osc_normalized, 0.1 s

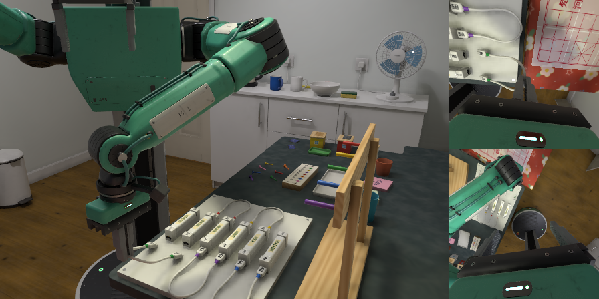R 501 -3 1220, 0 0 -100, 0 -100 0, 110. L 636 24 847, 1 0 -100, 75 -66 1, 4. Camera 1241 130 1265, -93 13 -34, 14 99 0

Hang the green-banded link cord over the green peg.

[0.000, 0.000, 0.000, 0.000, 0.000, 0.000, -1.00, -0.035, 0.023, 0.123, -0.001, 0.000, -0.030, 1.00]
